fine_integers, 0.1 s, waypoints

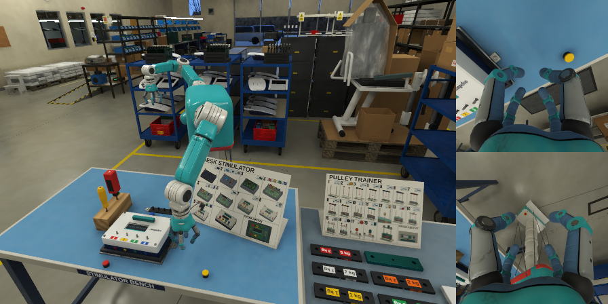R 359 -360 322, -1 0 -100, -100 -1 1, 72, tips 0 -43 123, 43 0 123, 0 43 123, -43 0 123. L 157 756 104, 1 -1 -100, -99 16 -1, 37, tips 0 25 123, 25 0 123, 0 -25 123, -25 0 123. Base. Camera 82 1439 800, -12 -88 -45, -99 15 -2
35905,-36000,32178,22233,-22112,-58,7202,0,-4276,12301,4329,0,12325,0,4265,12337,-4265,0,12340,15669,75602,10439,-20284,23931,-222,3712,0,2536,12310,2507,0,12320,0,-2515,12323,-2485,0,12336,0,0,0

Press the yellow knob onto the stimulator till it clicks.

35958,-35984,32169,22257,-22135,-118,7195,0,-4292,12250,4302,0,12256,0,4422,12341,-4298,0,12333,10704,80726,6118,-22834,21458,26,3729,0,2557,12361,2560,0,12309,0,-2548,12333,-2517,0,12346,63,-2,11
